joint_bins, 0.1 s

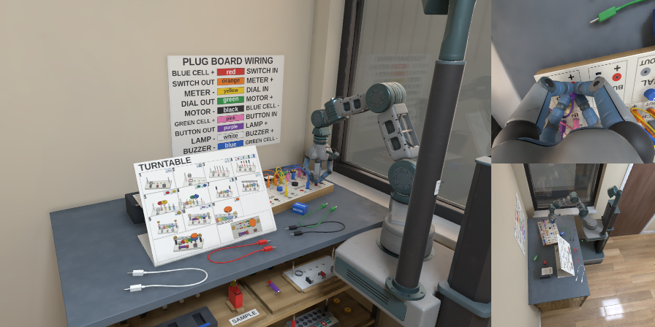R joints 54 -57 24 97 0 58 -38, 562 -108 65, 1 0 -100, 75 66 1, 5, tips 0 -10 155, 9 0 156, 0 14 155, -14 0 156. Torso joints 555. Base. Camera -468 866 610, 81 -49 -33, -51 -86 2

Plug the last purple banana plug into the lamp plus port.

128 128 128 128 128 127 128 0 128 128 128 128 128 128 128 128 128 128 128 128 128 128 128 128
